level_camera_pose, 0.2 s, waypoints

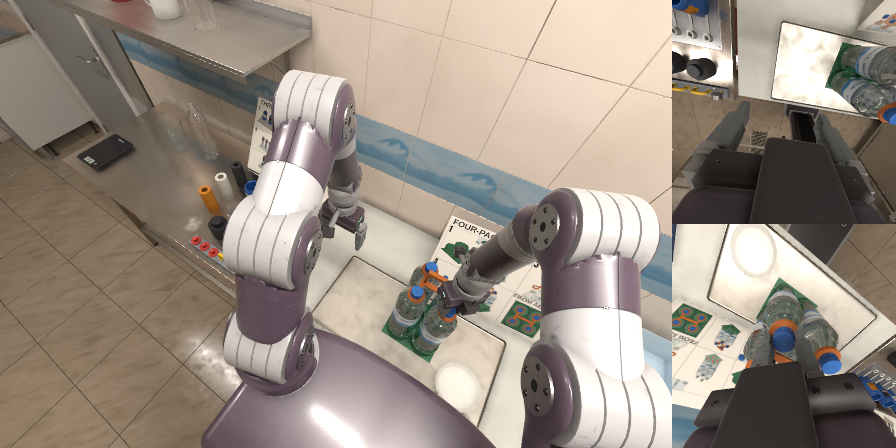R 287 751 284, 0 100 -1, -99 0 -16, 31. L 18 686 462, 1 100 1, 83 0 -56, 94. Base. Camera 1064, 0 81 59, 100 0 0
R572688321500600499401500484031 L504672366501600501583500444094 B500500500

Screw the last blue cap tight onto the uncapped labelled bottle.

R572688321500600500400500492046 L505672366501600501583500444094
